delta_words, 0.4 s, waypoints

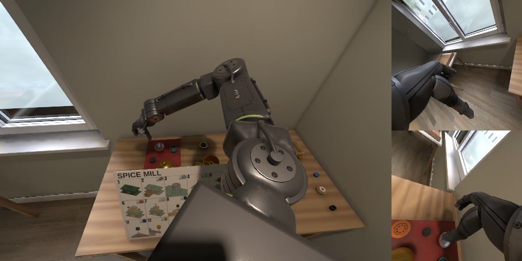R -243 526 477, 1 100 -1, -88 1 47, 65, tips 13 0 104, 20 78 105, 5 78 105, -8 34 56, -18 33 50. L -468 200 -61, 0 100 0, 85 0 -52, 81, tips 13 10 103, 18 -89 104, 3 -90 105, -11 -90 102, -24 -88 86. Base. Head -59 46. Camera 1588, 0 72 70, 100 0 0

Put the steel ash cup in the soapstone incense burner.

R right 33 down 147 away 72 tipaway 1 ccw 1 open 1t500500500m500500500r500500500l501500500 L right 0 B500500500
